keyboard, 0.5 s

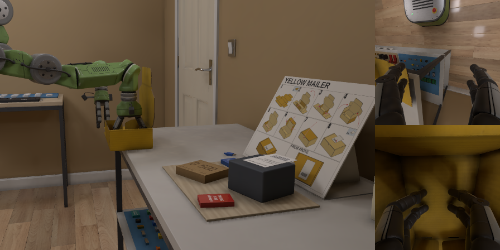R -216 326 1439, 0 100 0, -96 0 -28, 41, tips 18 -28 146, 18 29 146, -18 28 146, -18 -27 146. L -389 323 1779, 9 94 -33, -26 34 90, 126, tips 19 73 147, 18 -73 147, -18 -73 146, -18 73 146. Base. Camera 1123, 0 18 98, 100 0 0

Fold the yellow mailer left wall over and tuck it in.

R> x1 thumb 1 0 0 L> d2 f51 s6
